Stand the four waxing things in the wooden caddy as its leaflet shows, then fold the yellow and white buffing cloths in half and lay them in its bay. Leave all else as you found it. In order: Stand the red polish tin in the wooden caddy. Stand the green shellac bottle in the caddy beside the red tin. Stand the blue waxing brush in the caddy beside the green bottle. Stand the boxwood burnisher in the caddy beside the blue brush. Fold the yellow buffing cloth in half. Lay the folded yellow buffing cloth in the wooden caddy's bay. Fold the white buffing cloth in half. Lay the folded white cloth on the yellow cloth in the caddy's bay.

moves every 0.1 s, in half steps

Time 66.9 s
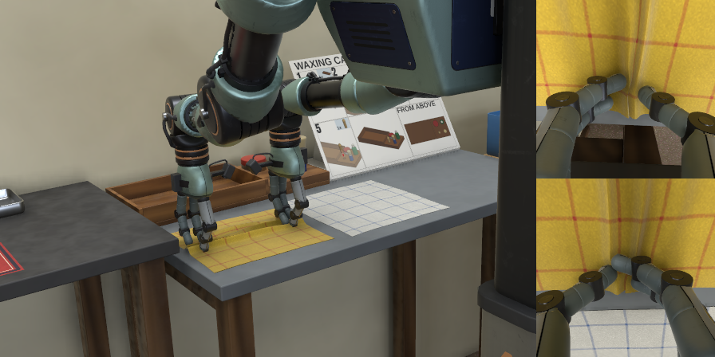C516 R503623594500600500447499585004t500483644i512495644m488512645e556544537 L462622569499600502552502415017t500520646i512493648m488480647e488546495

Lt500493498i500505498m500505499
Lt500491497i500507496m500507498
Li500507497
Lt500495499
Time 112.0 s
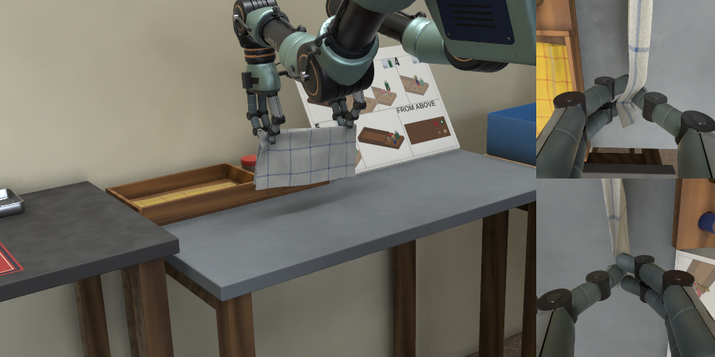C516 R533585635495600498449499586000t500489644i512499647m488502645e586541575 L492585610504600503551501414000t500513645i512500646m488498645e520542535

B536557503
B536558503
B534556503
B532553502
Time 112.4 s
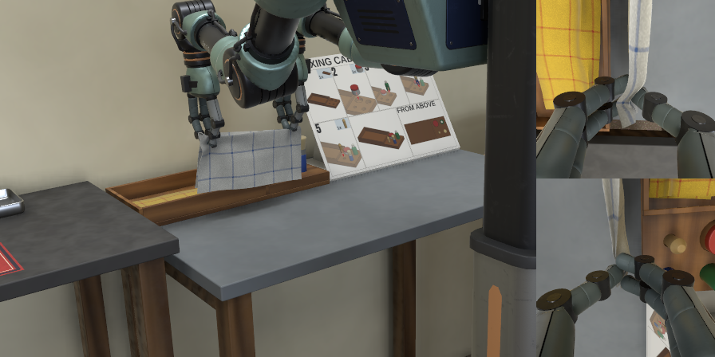C516 R504585635495600498448499585000t500489644i512499647m488502645e558541576 L463585609505600503552500415000t500513645i512500646m488498645e492542535

B530548502
B525540502
B520531502
B513521501
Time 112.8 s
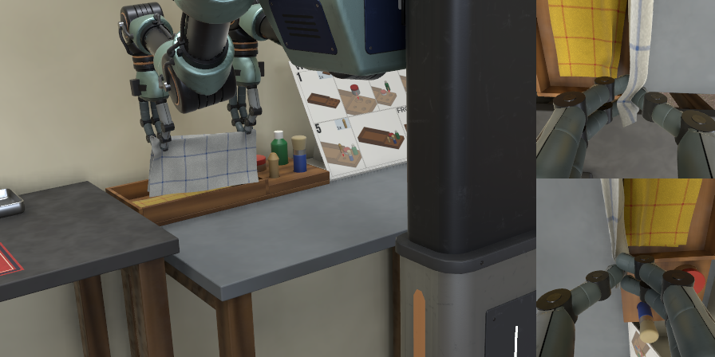C516 R482585634496600498447500585000t500489644i512499647m488502645e537542575 L441585609505600503552500415000t500513645i512500646m488498645e471542535

B507512500
hold
hold
hold
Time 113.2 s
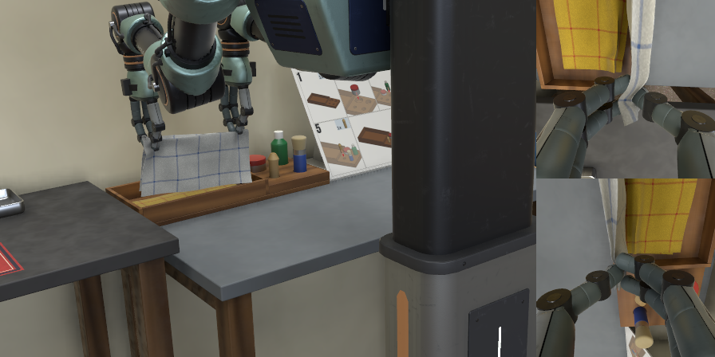C516 R480585634495600498447499585000t500489644i512499647m488502645e533542575 L439585608504600503552501415000t500513645i512500646m488498645e468542535

hold
hold
hold
hold
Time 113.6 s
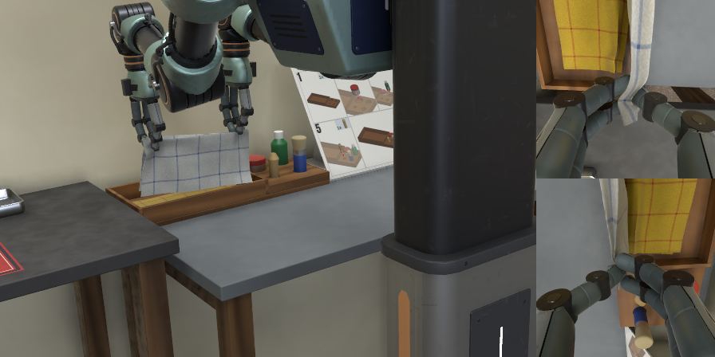C516 R479585634495600498447499585000t500489644i512499647m488502645e533541576 L438585609504600503552500415000t500513645i512500646m488498645e467542535

hold
hold
hold
hold
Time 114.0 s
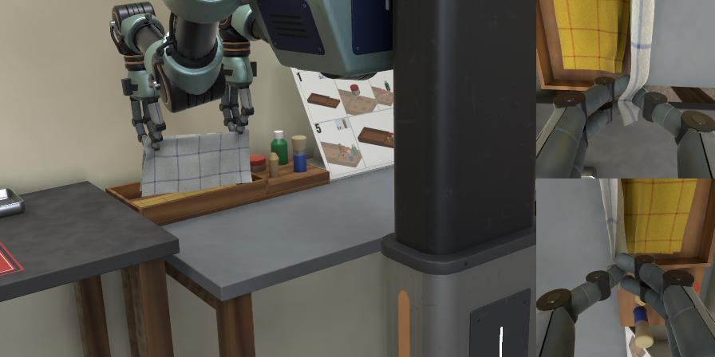C516 R480585634495600498447499585000t500489644i512499647m488502645e533541576 L439585609504600503552501415000t500513645i512500646m488498645e467542535

R491498513507500505500 L491498513507500505500
R482498529513500509500 L482498529513500509500
R473498547521500512500 L471500546520500514500
R468500558526500515500 L464500556526500515500t500495498
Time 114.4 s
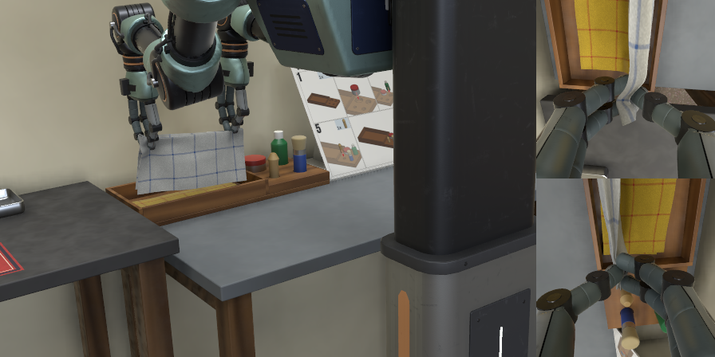C516 R477585639491600504448492585000t500489644i512499647m488502645e533540577 L436585613500600509552508415000t500513645i512500646m488498645e466540535

R464500560526500518500 L464500560528500516500
R464502560526500518500 L464502560528500516500
R465502558528500516500 L465502558528500516500
R467506555528500516500 L467506555528500516500
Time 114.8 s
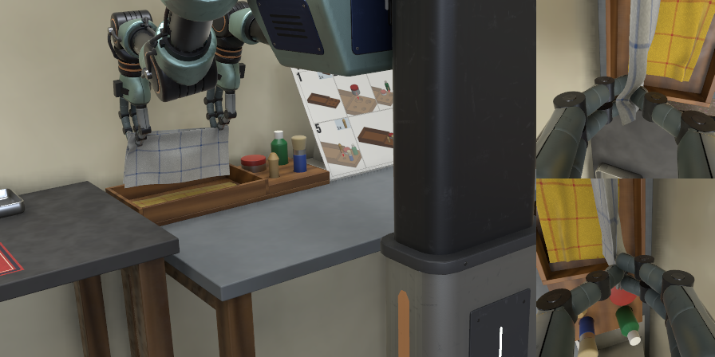C516 R468586654479595525450468581000t500489644i512499647m488502645e533537580 L427586629488595530550532419000t500513644i512499646m488498645e464538537

R476516539521500515500 L475518541521500515500
R485530526517500511500 L482530526517500511500
R496542509510500507500 L493540510510500507500
R502548497 L502548494
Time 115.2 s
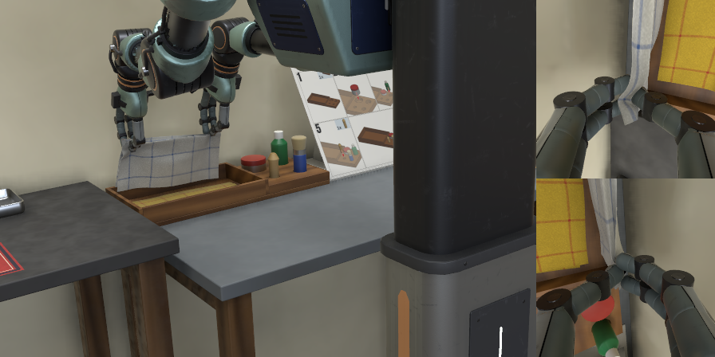C516 R464592661472589535453455576000t500490644i512499647m488502645e534537580 L422592636481589541547545424000t500513644i512499646m488498645e463537537

R512544482497500498500 L512544479497500498500
R519540469492500494500 L519540469492500494500
R523538463488500492500 L522538464488500492500
R524536461487500491500 L524536461487500491500
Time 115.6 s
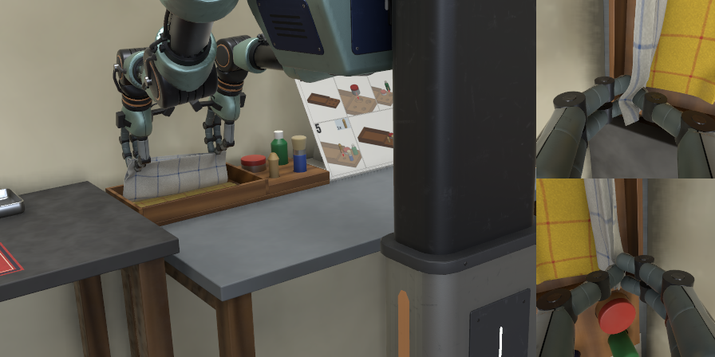C516 R467602656475592531452460578000t500490644i512499647m488502645e535541578 L426602630483592536548540422000t500513644i512499646m488498645e465541535

R524534461484500491500 L525534459485500490500
R525536459482500490500 L525536459483500489500
R527536460483500489500 L524536461483500489500
R527536460485500490500 L524536461484500491500
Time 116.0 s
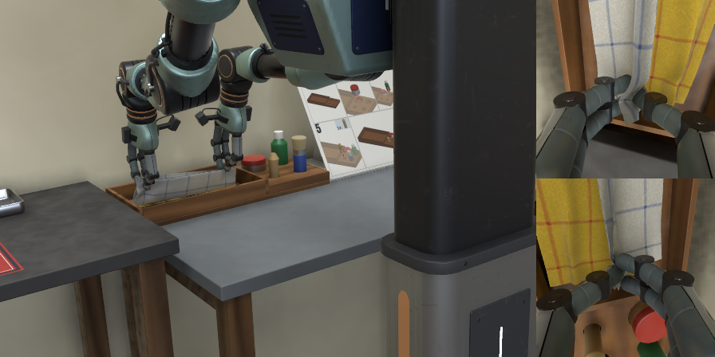C516 R472610648482596520450473582000t500490644i512499647m488502645e536543577 L431610622490596526551527418000t500513644i512499646m488498645e465543533

R522532464487500491500 L523532463486500493500
R519526469488500492500 L520526467488500492500
R514514480 L512514479
L504504491497500498500
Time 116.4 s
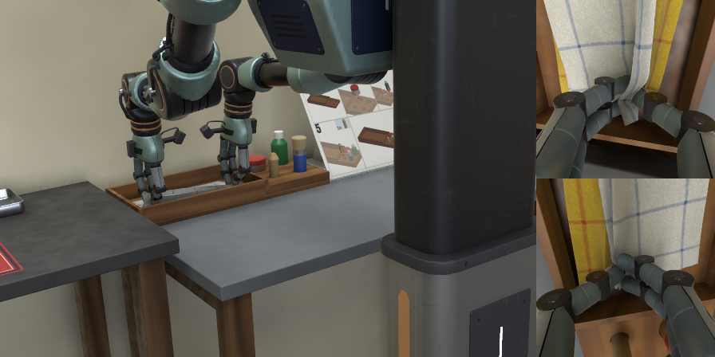C516 R475616642487598512448482584000t500490644i512499647m488502645e536544576 L434616616495598518552518416000t500513644i512499646m488498645e466544532

hold
hold
Rt500504499i500495497 Lm500504499
Rt500501500i500501499m500503501 Lt500498499i500499499m500499500
Rt500495501i500512500m500511502 Lt500503500i500489500m500490501
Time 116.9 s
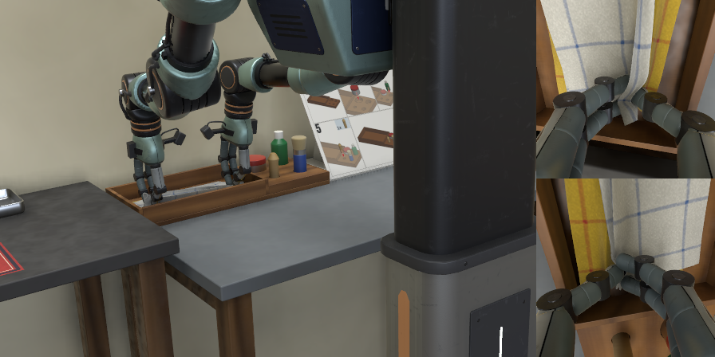C516 R475616642487598512448482584000t500490644i512500646m488503645e536544576 L434616616496598517552517416000t500513644i512499646m488498646e465543533

Rt500491501i500518500m500516502 Lt500507501i500483501m500483501
Rt500491501i500518500m500514501 Lt500508501i500483501m500484501
Rt500494501 Li500489501
hold
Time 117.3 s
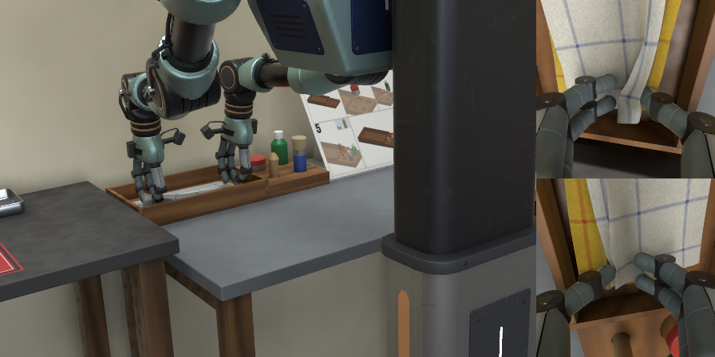C516 R475616642487598512448482584019t500481645i512517646m488517646e536544576 L434616616496598517552517416020t500520645i512482647m488482647e465543533

hold
R502494497497500501500 L502494497
R502478497496500499500 L502476497498500499500
R501458498493500495500 L502456497493500495500
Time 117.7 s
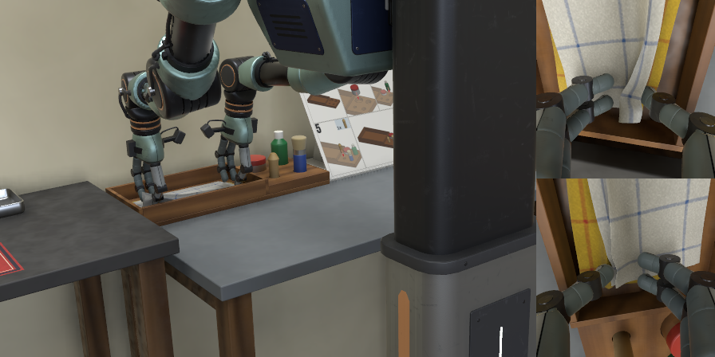C516 R476614642487599511448484584022t500480646i512519646m488519646e536544577 L434614616496599517552516416023t500521645i512481647m488481647e466544533

R503438492490498493500 L505438493490500493500
R506430487488500492500 L508432488488500492500
R512438479488500492500 L514440480488500492500
R516446477490500493500 L516448477487500494500
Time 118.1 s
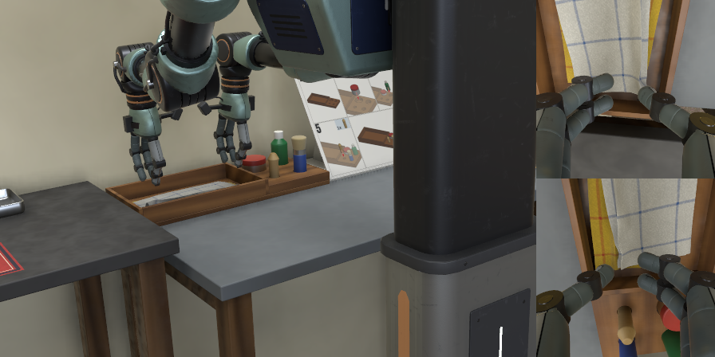C516 R476603640491600504448492585022t500480646i512519646m488519646e535541578 L435603615500599510552509415023t500521645i512481647m488481647e465541534

R512470482493500495500 L511470481
hold
R501498498
L500498500
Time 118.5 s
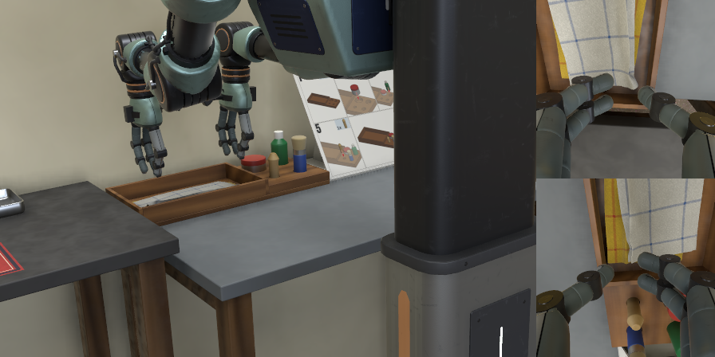C516 R478598637494600501447496585022t500480646i512519646m488519646e534541577 L437598612502600506553504415023t500521645i512481647m488481647e466541535

hold
R505496496t500495500i500504500m500504500 L502494494t500504500i500495500m500496500
R519488494501500503500t500487500i500513500m500513500 L499488480503500499500t500513500i500487500m500487500
R537478489504500505500t500479500i500520500m500521500 L494480462506500502500t500520500i500479500m500480500
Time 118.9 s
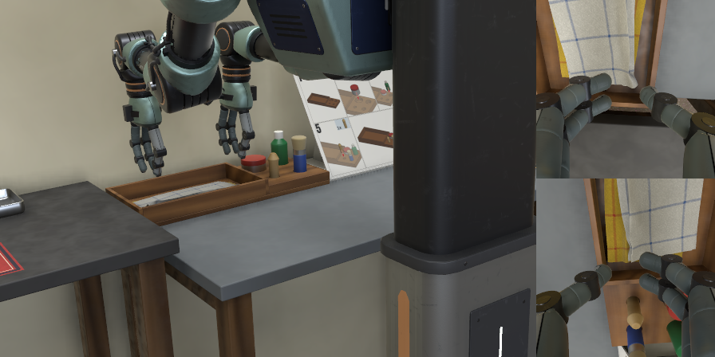C516 R478598638494600501447496585026t500478646i512521646m488521646e535543576 L437598612502600506553504415026t500522645i512479647m488479647e466543534

R557468481505500506500t500480500i500520500m500520500 L492468441509500501500t500520500i500480500m500480500
R570460475506498509500m500514500 L490460426511500502500t500513500
R580456475508500510500i500507500 L487454416512500503500
R585454475508500510500 L485454412512502503500
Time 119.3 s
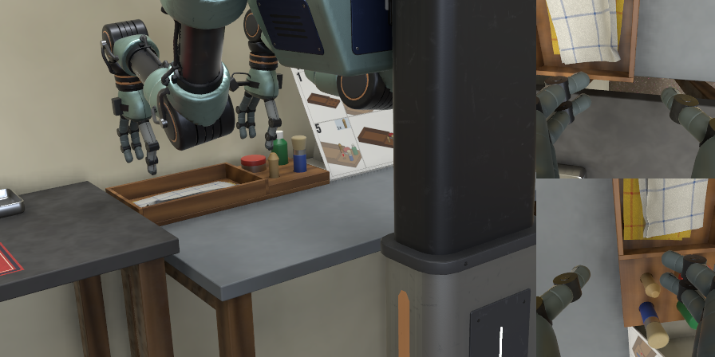C516 R492590633486599506448488584068t500457646i512542646m488542647e544555567 L434590597500599514553512416068t500543645i512458647m488458647e471555522

R575458479507500507500 L486460425509502501500
R557468483504498505500 L489468442507500500500
R532482493 L494482467
R514494497500500500500 L497492486500500500500
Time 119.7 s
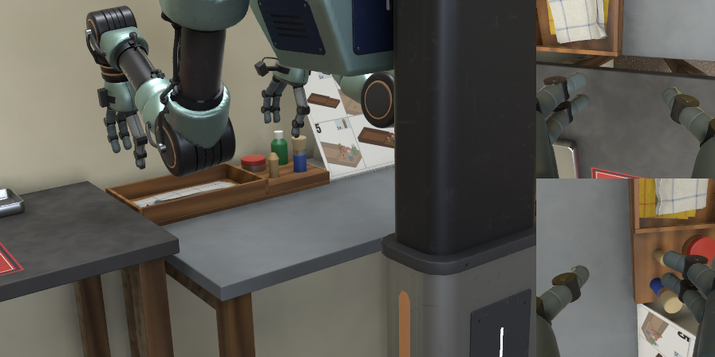C516 R504583630482598509448483583070t500456646i512543646m488543647e552561564 L432583585500598520552518416070t500544645i512457647m488457647e470561513

R503498499
hold
hold
hold
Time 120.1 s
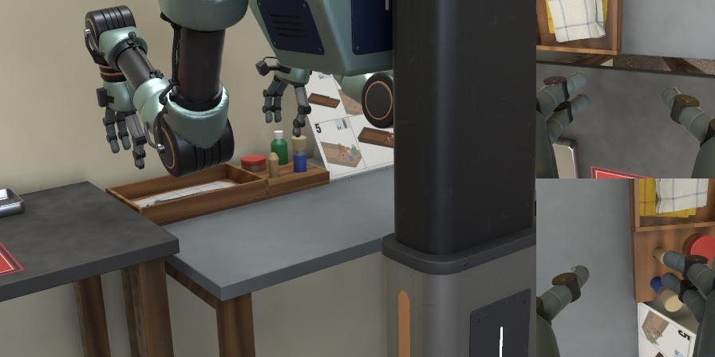C516 R505583630482598509448483584070t500456646i512543646m488543647e552561564 L431583585500598520552517416070t500544645i512457647m488457647e470561513

hold
hold
hold
hold
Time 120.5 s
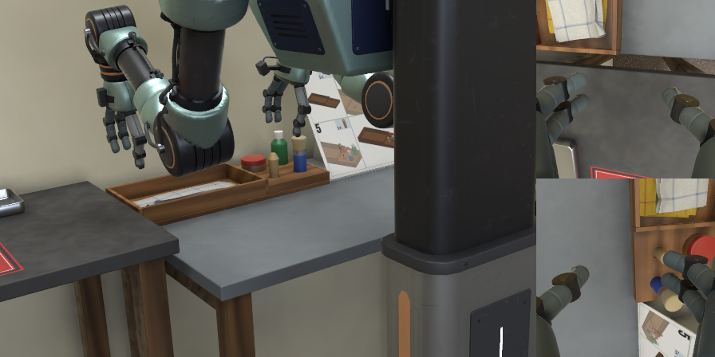C516 R505583630482598509448483584070t500456646i512543646m488543647e552561564 L432583585500598520552517416070t500544645i512457647m488457647e470561513

hold
hold
hold
hold
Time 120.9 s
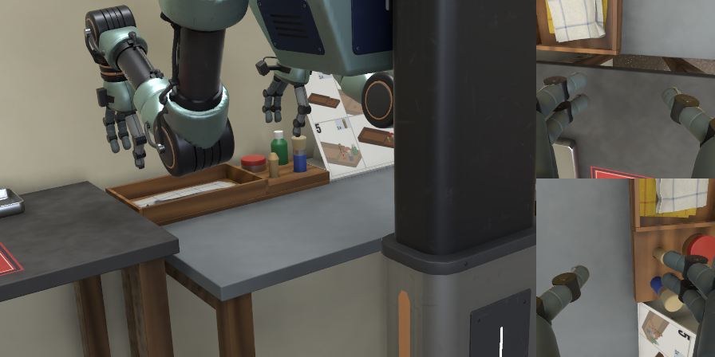C516 R505583630482598509448483584070t500456646i512543646m488543647e552561564 L432583585500598520552517416070t500544645i512457647m488457647e470561513

done
